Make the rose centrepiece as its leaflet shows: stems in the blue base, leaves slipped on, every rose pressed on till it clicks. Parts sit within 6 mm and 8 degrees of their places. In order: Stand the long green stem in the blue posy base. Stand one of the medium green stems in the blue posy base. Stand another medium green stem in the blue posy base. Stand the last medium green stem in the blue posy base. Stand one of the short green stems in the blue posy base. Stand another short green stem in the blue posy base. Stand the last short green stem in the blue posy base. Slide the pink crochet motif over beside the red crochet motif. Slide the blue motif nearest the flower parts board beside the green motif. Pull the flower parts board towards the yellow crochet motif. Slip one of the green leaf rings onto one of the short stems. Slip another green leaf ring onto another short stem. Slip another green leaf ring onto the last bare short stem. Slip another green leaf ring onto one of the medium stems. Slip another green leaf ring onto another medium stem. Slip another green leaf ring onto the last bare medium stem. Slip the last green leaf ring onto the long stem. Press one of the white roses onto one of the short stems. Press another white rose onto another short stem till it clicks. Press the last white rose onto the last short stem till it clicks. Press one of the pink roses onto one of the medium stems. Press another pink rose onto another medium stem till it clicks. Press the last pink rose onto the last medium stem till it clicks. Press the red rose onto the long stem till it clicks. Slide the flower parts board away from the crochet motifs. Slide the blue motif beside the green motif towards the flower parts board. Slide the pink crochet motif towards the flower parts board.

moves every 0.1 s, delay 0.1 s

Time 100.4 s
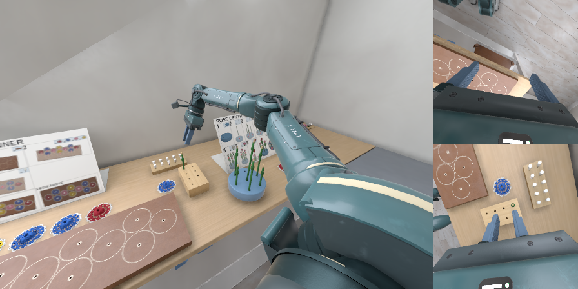C530 R463582393466593484459500591029e533532348 L387576229499600500427499432110e389534154 E457530

R490519506501505501500
R493513503501505501500
R496508502
R498505501500502500500
hold
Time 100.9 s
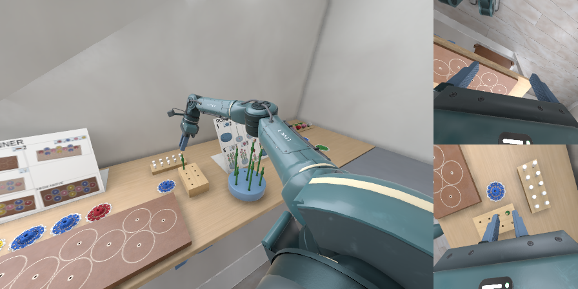C530 R459589395464592487465499594029e531535348 L387576229499600500427500432110e389534154 E457530

hold
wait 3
R500504500
R499508501
R499514501
R499517500
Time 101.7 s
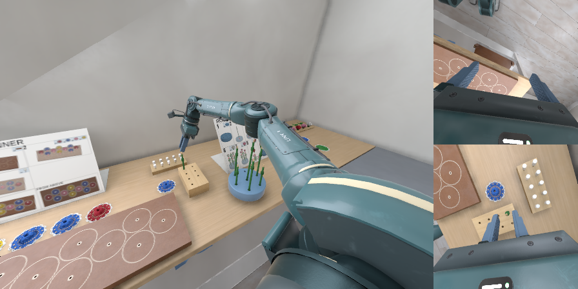C530 R458591395464592487466499594029e530537348 L387576229499600500427500432110e389534154 E457530

R499519500
R500518500
R500515500
R500511500
R500506500
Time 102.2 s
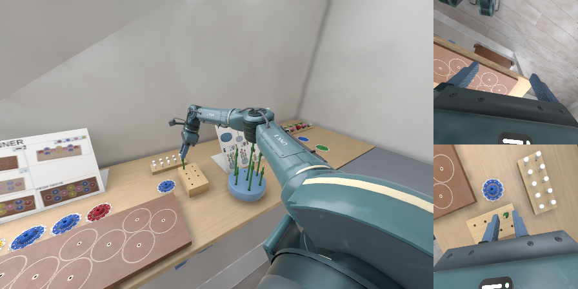C530 R458600395464592487466500594029e530541348 L387576229499600500427500432110e389534154 E457530

R499503500
hold
hold
R500500500500500499472
hold
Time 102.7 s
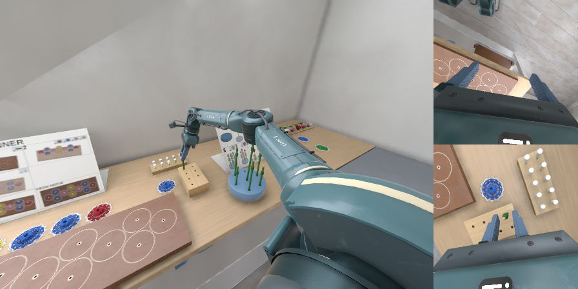C530 R458602395464592487466500594029e529541348 L387576229499600500427500432110e389534154 E457530

R500500500500500500500
hold
hold
hold
hold
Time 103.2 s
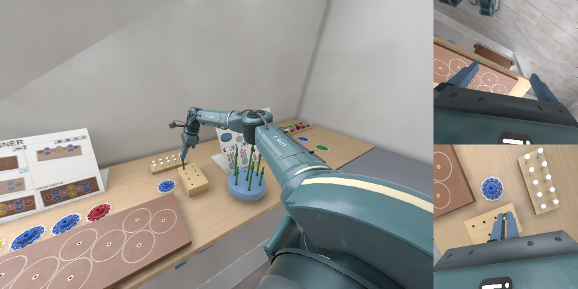C530 R458602395464593487466500594007e529541348 L387576229499600500427500432110e389534154 E457530

hold
R500493501
R500486500
R500478500
R500472499e502485499
R499465496500499500500e502479497
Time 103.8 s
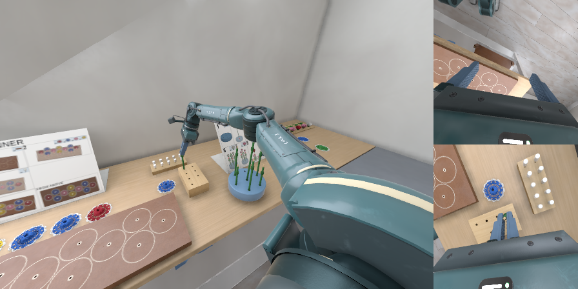C530 R458593395464593488466499594007e530537348 L387576229499600500427500432110e389534154 E457530

R498461490500498500500e504480498
R495460477500496500500e510480498
R493462466500494500500e514479497
R491464460500493500500
R490467459499493500500
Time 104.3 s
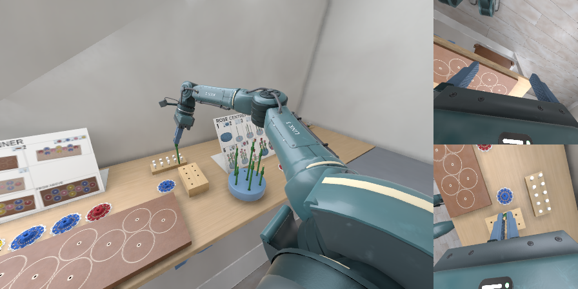C530 R455572382465593485458499591007e535525347 L387576229499600500427500432110e389534154 E457530

R491471463499494500500
R492475468499494500500
R494480474500495500500
R495485480500496500500
R497489486
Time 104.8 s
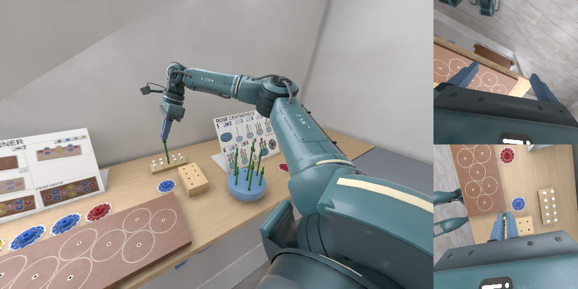C530 R451559366467593482449499586007e537520345 L387576229499600500427500432110e389534154 E457530

R498493491499498500500
R498496495
R499498497
hold
R500499500
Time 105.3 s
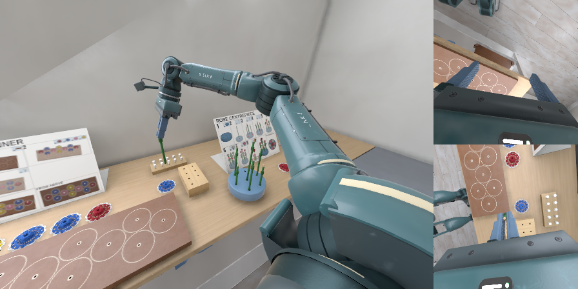C530 R451557363467592480448500585007e537519345 L387576229499600500427500432110e389534154 E457530

hold
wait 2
B500499500
B499498501
B498495501
B498493502
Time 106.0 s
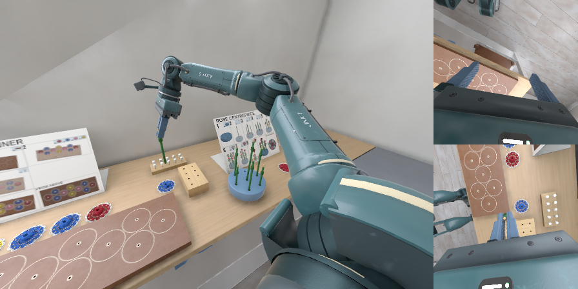C530 R451557363467592480448500585007e537519344 L387576229499600500427500432110e389534154 E457530

B498490503
B497488504
B496486504
B495484504
B494481505
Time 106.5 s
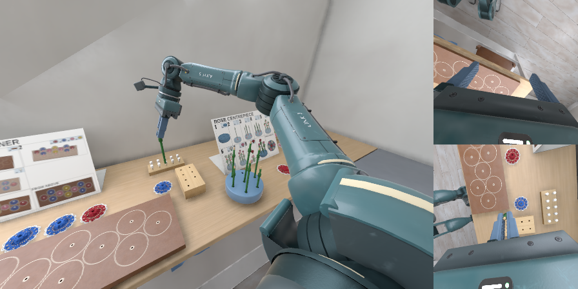C530 R451557363467592480448500585007e537519345 L387576229499600500427500432110e389534154 E457530

B494479506
B494477507
B493475507
B492473508
B492471508
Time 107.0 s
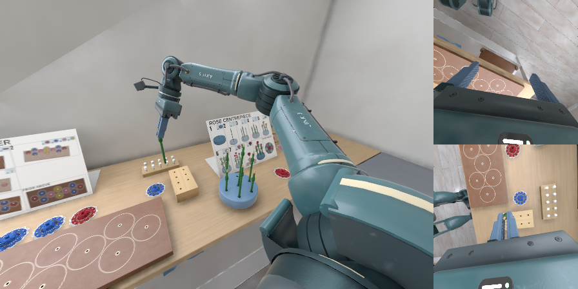C530 R451557363467592480448500585007e536519344 L387576229499600500427500432110e388534154 E457530

B492469509
B491468509
B491467510
B491465510
B490464511
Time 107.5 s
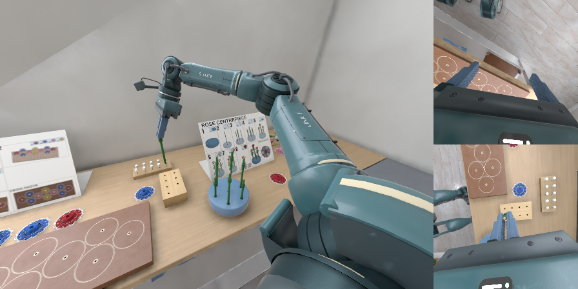C530 R451557363467592480448500585007e535519344 L387576229499600500427500432110e387534154 E457530

B490463511
B489462511
B489461511
B489461511
B489460511
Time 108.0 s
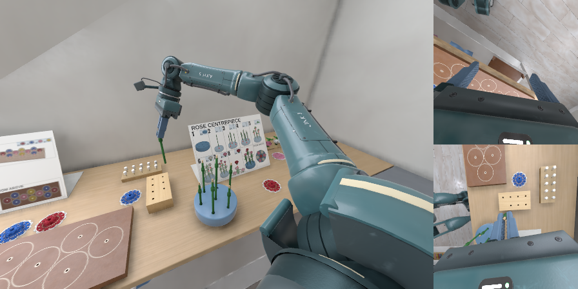C530 R451557363467592480448500585007e536519344 L387576229499600500427500432110e389534154 E457530

B489459512
B489459512
B489460512
B489460511
B489460511
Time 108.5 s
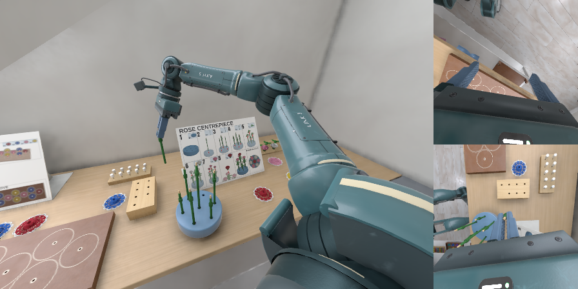C530 R451557363467592480448500585007e535519343 L387576229499600500427500432110e387534154 E457530

B489460511
B489461512
B490461512
B490462511
B490463510
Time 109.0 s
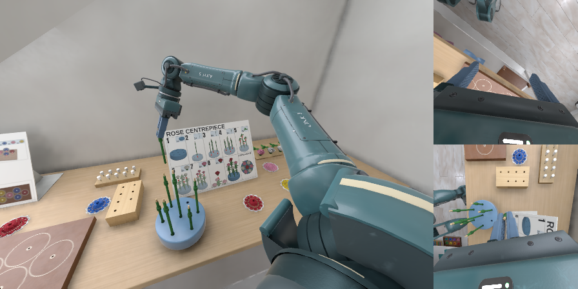C530 R451557363467592480448500585007e535519343 L387576229499600500427500432110e387534154 E457530

B490465510
B491466510
B491467510
B491469509
B492471508
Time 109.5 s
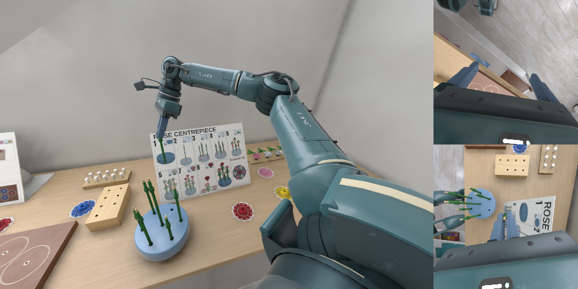C530 R451557363467592480448500585007e535519343 L387576229499600500427500432110e387534154 E457530

B492472508
B493474508
B493476507
B494478506
B494480506
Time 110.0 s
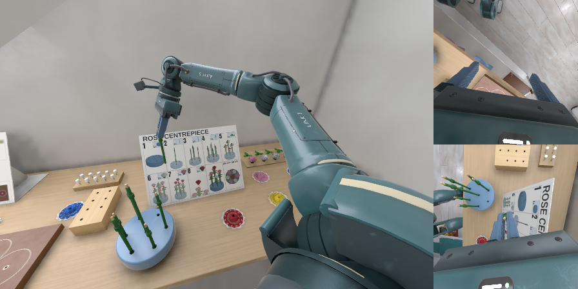C530 R451557363467592480448500585007e537519345 L387576229499600500427500432110e389534154 E457530

B495482505
B496484504
B496487504
B497490503
B498492502
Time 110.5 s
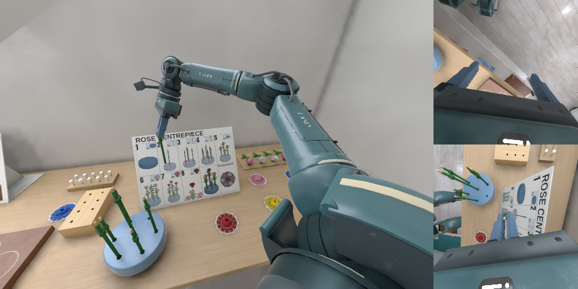C530 R451557363467592480448500585007e536519344 L387576229499600500427499432110e389534154 E457530

B498494502
B499496501
hold
hold
hold
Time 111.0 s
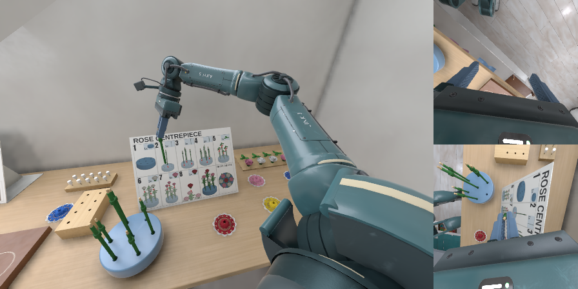C530 R451557363467592480448500585007e537519344 L387576229499600500427500432110e389534154 E457530

hold
R499504494500499500500
R497510488500498500500
R495518479500497500500
R494524471500496500500
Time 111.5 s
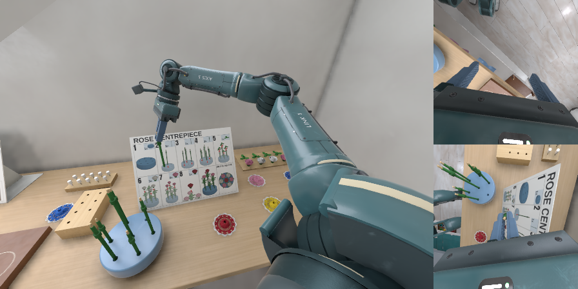C530 R449561358468592480446500584007e538520345 L387576229499600500427500432110e389534154 E457530

R492531463500494500500
R490535459500493500500
R491534459500493500500
R492531463500494500500
R494524471499495500500e491504501
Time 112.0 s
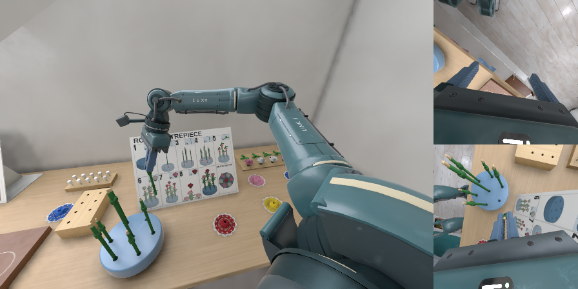C530 R445579337470593477436499577007e536525346 L387576229499600500427500432110e389534154 E457530

R495519478499496499500e492501500
R496513484500498500500
R498509489500499500500
R499505494500499500500
R499503497
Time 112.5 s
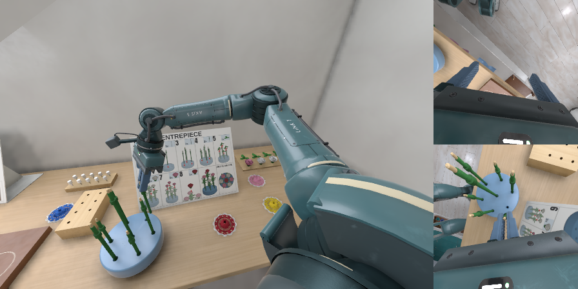C530 R443585329472593475433500574007e533525346 L387576229499600500427500432110e389534154 E457530

hold
R500501499
hold
R500500500
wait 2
R497501498
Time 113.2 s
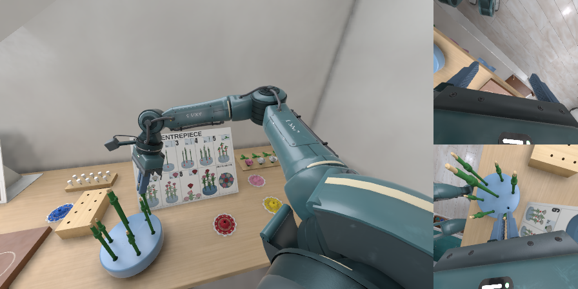C530 R443586328472593475433500574007e533526346 L387576229499600500427500432110e389534154 E457530

R495503496
R494505495
R495505496
R497504498
R499504499
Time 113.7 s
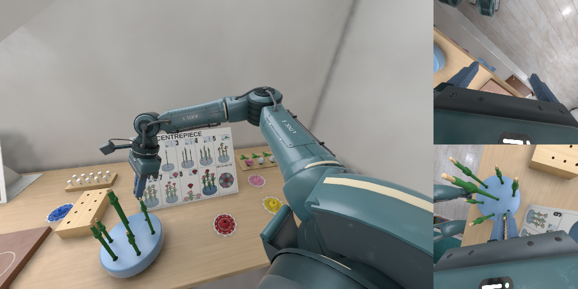C530 R441588326472593475433500574007e530526346 L387576229499600500427500432110e389534154 E457530

R500506500
R500509500
R500512500
R500515500
R500515500
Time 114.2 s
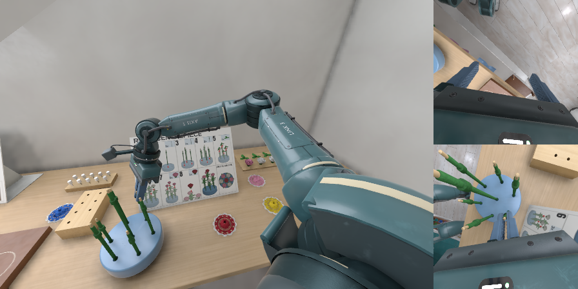C530 R440593326472593475433500574007e529529347 L387576229499600500427500432110e389534154 E457530

R500515500
R500512500
R500508500
hold
R501503500
hold
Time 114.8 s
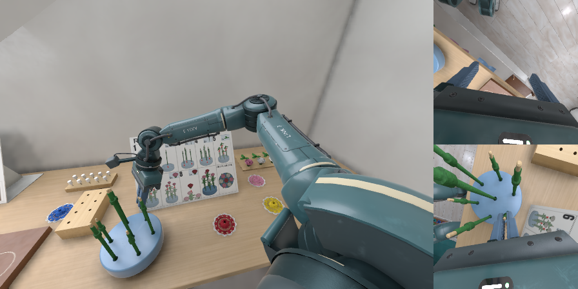C530 R440598326472593475433500574007e529531347 L387576229499600500427500432110e389534154 E457530

hold
R500503500500500499510
R500503500500500499506
R500502500
hold
R501495500500500500515
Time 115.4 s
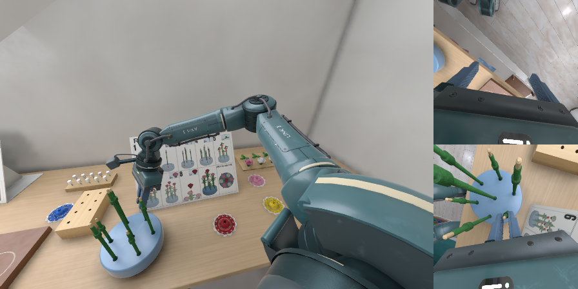C530 R441599326472593475433500574013e529531347 L387576229499600500427500432110e389534154 E457530

R501488501
R506481504500500501510
R516477507499501501500
R530482513498502502500e535494500
R544495519498503502500
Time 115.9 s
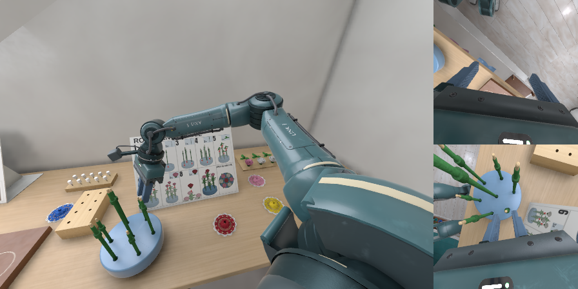C530 R444592328471592475433500574027e534529347 L387576229499600500427500432110e389534154 E457530

R553506522498503502496
R555509523498503502500
R555509522498503502500
R555508522498503502500
R556508522498503501497
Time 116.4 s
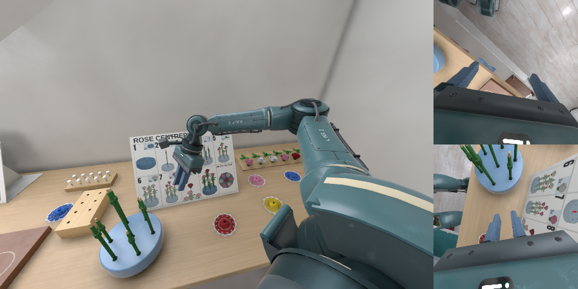C530 R474593340465590473438500579023e570536342 L387575229499600500427500432110e389534154 E457530

R556508522498503501500
R555508522499503502500
R555509523499503502500
R555509523498503502500
R555509523498504502500
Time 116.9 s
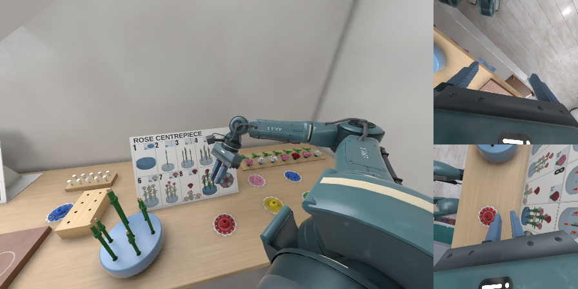C530 R504597353460587473443499582020e592545328 L387575229499600500427500432110e389534154 E457530

R556508523499504502500
R555508523499503501500e517510479
R553511526498503501500e510509486
R549514531498502502500
R543516534499500502500
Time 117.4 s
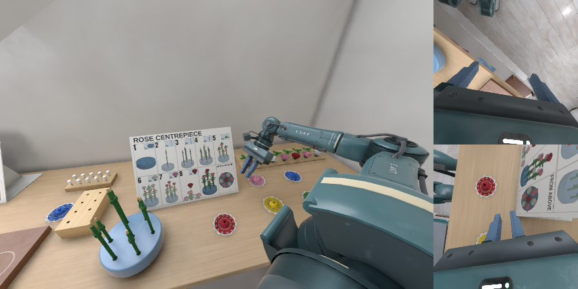C530 R534602366454585473449500586020e600549319 L387575229499600500427500432110e389533154 E457530

R535519536499498502500
R525518534499498502500
R517515529499498501500
R512511522500498500500
R508508515500498500500
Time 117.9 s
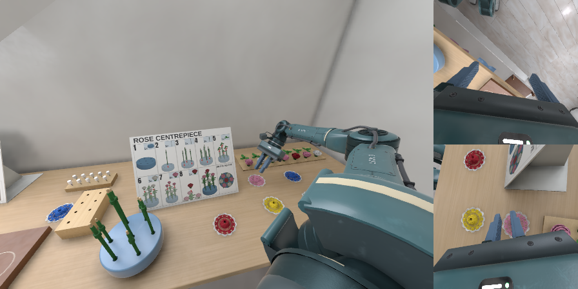C530 R549611383452582469446500584020e590546330 L387576229499600500427500432110e389534154 E457530

R505505510
R502503506
R501502503
R500501501
hold
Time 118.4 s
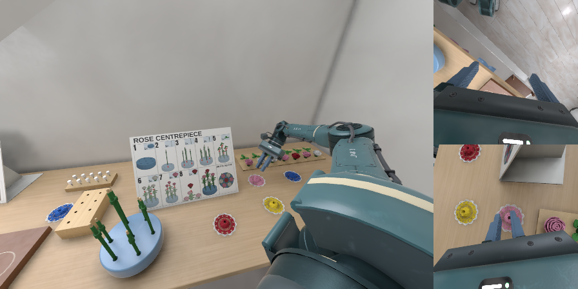C530 R551613387452582468445500583020e586545333 L387576229499600500427500432110e389534154 E457530

hold
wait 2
R500504500
R499510501
R499516501
R499520501
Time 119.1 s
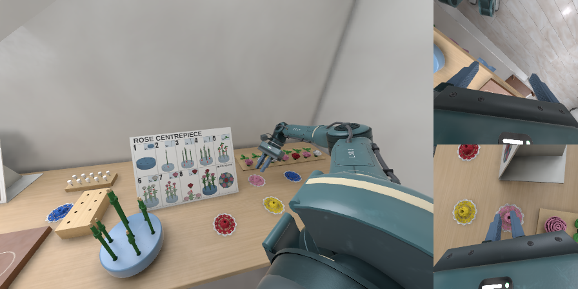C530 R551616387452582469445500584020e584546335 L387576229499600500427500432110e389534154 E457530

R499522500
R500522500
R500517500
R500512500
R500507500
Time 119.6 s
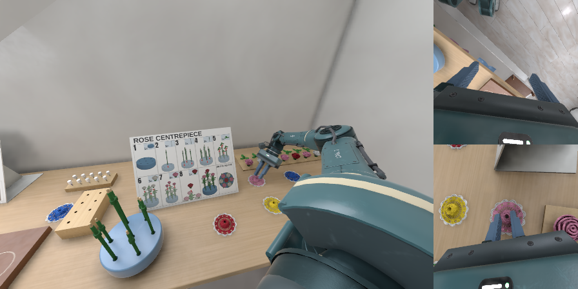C530 R551626387452582468445500583020e580549337 L387576229499600500427500432110e389533154 E457530

R500506501
R500509501
R499511500
R496512494
R492512487500500499500
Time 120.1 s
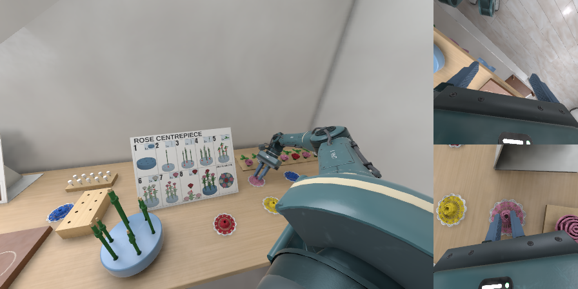C530 R551627388451582469445499584020e580549338 L387576229499600500427500432110e389534155 E457530

R487512478
R484512471
R483512469
R484512468
R500502503500500500500 L500500502
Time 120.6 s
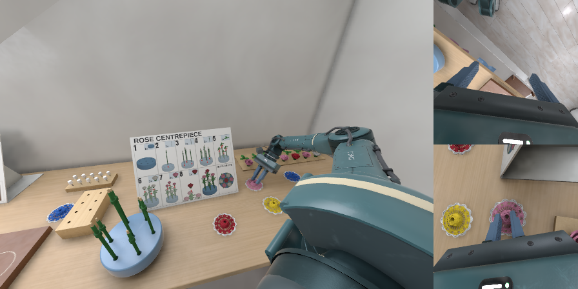C530 R546627381451582470445499584019e587547333 L387576229499600500427500432110e389534155 E457530

hold
hold
hold
hold
R499502500500500500522
hold
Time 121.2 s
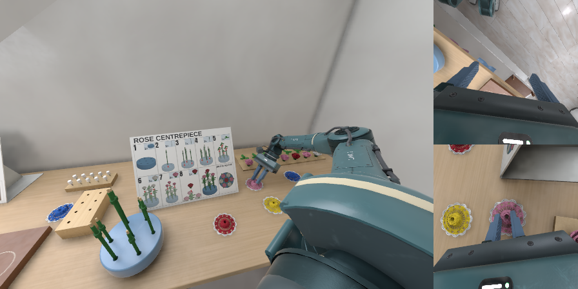C530 R546626381451582469445499584020e587547333 L387576229499600500427500432110e389534154 E457530

hold
hold
hold
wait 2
R500504498
R499506498
